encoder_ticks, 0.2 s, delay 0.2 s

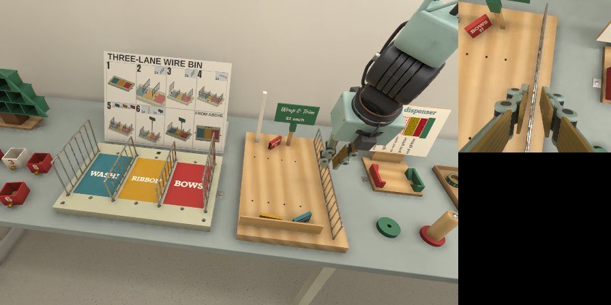R joints 6 30 138 -106 12 141, 611 -131 94, 24 -22 -95, -67 -74 0, 21. Torso joints 143. Camera 373 439 603, 57 -46 -68, -59 -80 6
2122,2387,3619,840,2179,3648,21,143

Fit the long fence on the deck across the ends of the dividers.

2123,2424,3626,657,2197,3835,21,143
